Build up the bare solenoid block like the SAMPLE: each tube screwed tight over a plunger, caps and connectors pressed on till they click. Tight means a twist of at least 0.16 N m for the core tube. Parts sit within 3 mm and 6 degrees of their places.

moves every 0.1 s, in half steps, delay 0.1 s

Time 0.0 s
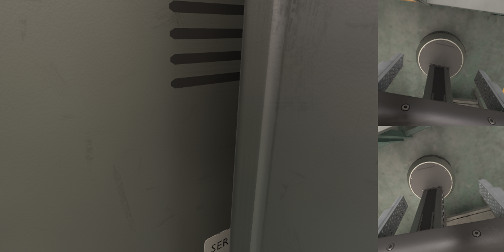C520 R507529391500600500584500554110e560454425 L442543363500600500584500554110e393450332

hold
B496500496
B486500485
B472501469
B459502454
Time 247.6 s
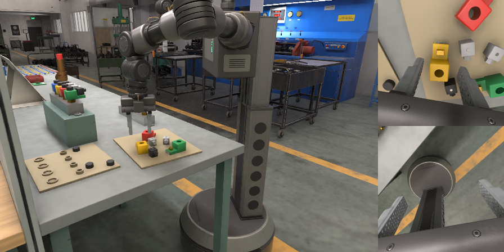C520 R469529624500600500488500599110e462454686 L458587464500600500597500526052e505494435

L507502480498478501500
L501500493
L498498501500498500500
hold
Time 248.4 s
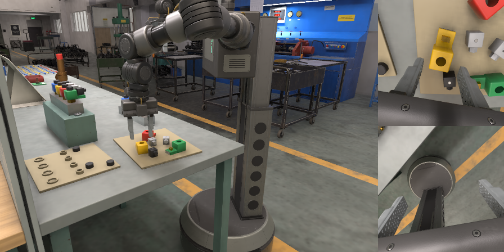C520 R469529624500600500488500599110e462454686 L459589462500600500594500535052e507494434

L498548501
L500544500
L500528500
L501512502
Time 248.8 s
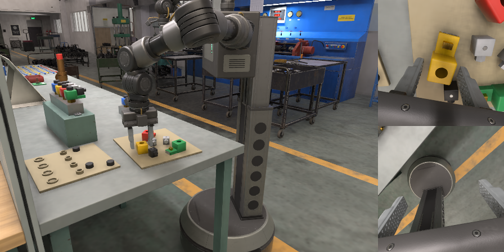C520 R469529624500600500488500599110e462454686 L459598462500600500593500536052e505499435

hold
hold
L500500500500500500460
L499500498500500500460
L500500500500500500460
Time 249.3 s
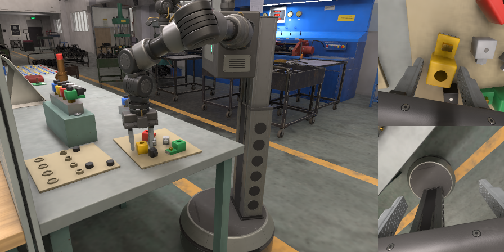C520 R469529624500600500488500599110e462454686 L459598462500600500593500536052e505500435

L500500500500500500460
L500500500500500500463
hold
hold
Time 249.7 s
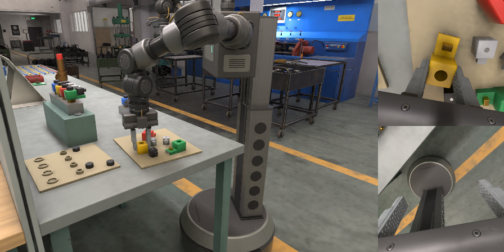C520 R469529624500600500488500599110e462454686 L459598462500600500593500536035e505500435

hold
L500486500
L501472502
L498454505500506500500
L497446514500512500500
L490452539500520500500
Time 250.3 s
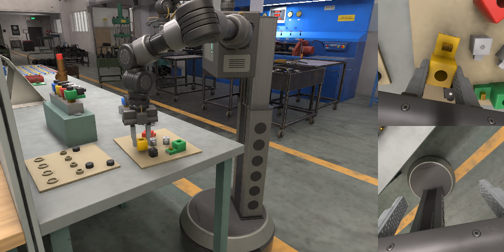C520 R469529624500600500488500599110e462454686 L459592462500600500594500534035e506496434

L484464567500528500500e455472529
L476474591500532500500e437470541
L471476604500532500500
L471478611500532500500
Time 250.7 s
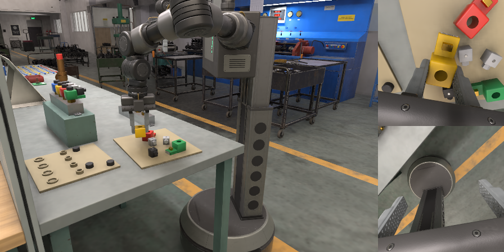C520 R469529624500600500488500599110e462454686 L455586476500600500599500516035e495491441

L471478611500534500500
L472478608500532500500
L472476608500532500500
L471476611500532500500e431476580
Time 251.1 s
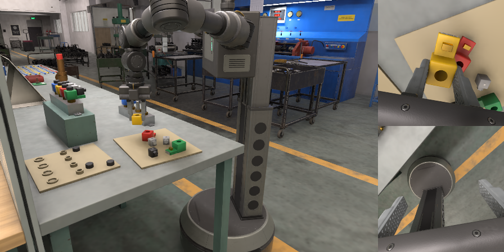C520 R469529624500600500488500599110e462454686 L450582494500600500600500497035e484489451

L471476611502534499500e436474586
L471476611502532499500
L473476610500532500500
L472478608500532500500
